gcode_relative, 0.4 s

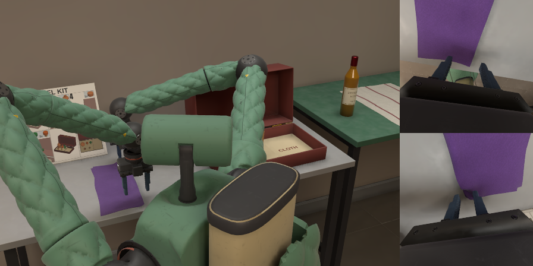R 694 -400 37, 0 -1 -100, 57 82 0, 30. L 480 -245 57, 0 0 -100, -53 -85 0, 64. Base. Camera -517 701 956, 54 -71 -45, -79 -61 0

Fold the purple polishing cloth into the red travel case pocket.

T1 G91 G1 X-11.9 Y3.1 Z22.3 A0.1 B-0.1 C11.8 S75.4
T2 G91 G1 X23.2 Y6.6 Z8.4 A0.0 B0.0 C14.8 S75.5
